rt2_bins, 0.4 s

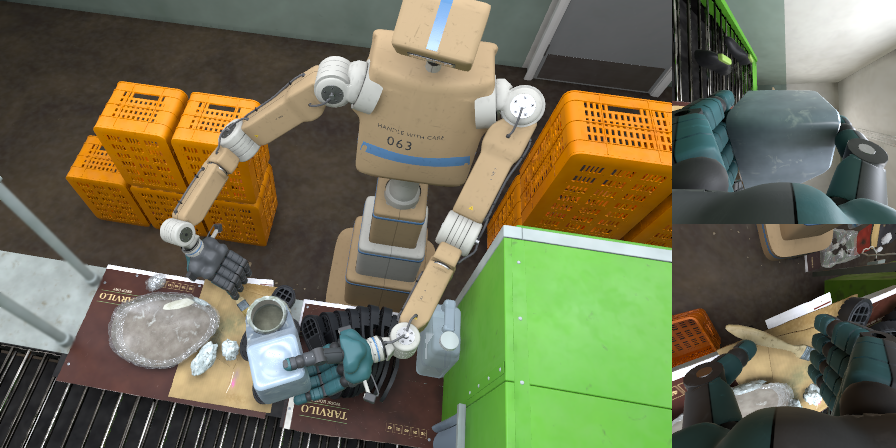R 423 -524 56, 8 39 -92, 20 89 40, 82, tips 0 -55 180, 43 52 183, 14 52 183, -14 52 183, -43 52 183. L 733 -217 341, 44 -90 -1, -2 -2 100, 136, tips 0 82 182, 43 -80 184, 14 -80 184, -14 -80 184, -43 -80 184. Camera 980 -105 1480, -50 -7 -86, -16 99 2

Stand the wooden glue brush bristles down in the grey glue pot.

0 110 147 128 128 128 128 122 128 128 128 128 128 128 128 128 128 128 128 128 128 128 128 128 128 128 128 128 128 57 128 128 128 128 128 128 128 128 128 128 128 128 128 128 128
